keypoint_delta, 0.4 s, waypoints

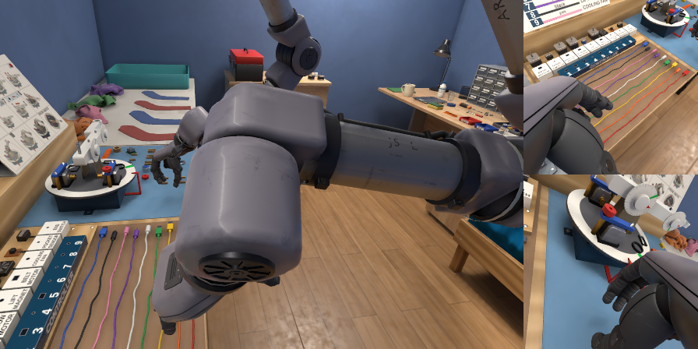R -253 473 837, 0 100 3, -91 -1 41, 36, tips 15 22 124, 23 73 125, 5 72 125, -11 40 66, -27 38 59. L -30 300 288, 38 81 45, 93 -32 -19, 96, tips 15 12 123, 26 -105 124, 5 -106 125, -16 -106 122, -40 -102 103. Base. Camera 568, 2 46 89, 100 -5 0

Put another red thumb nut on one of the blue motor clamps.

R549532522478501479516498525t500500500i500499500r500500500l500500500 L500500500 B500500500
